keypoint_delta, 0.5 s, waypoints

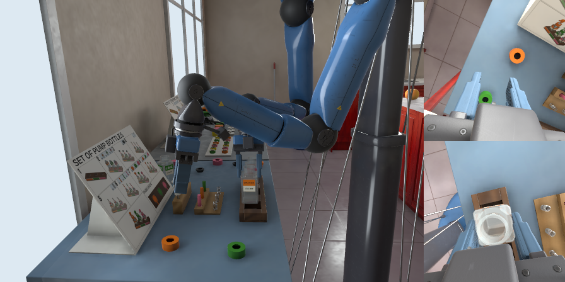R 102 366 951, -4 93 -36, -99 2 16, 51. L -88 289 706, -21 98 -3, -17 0 99, 40. Base. Camera 499, -1 26 97, 100 5 0

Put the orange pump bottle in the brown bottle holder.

R509507496490499501511496491 L500500500 B500500500
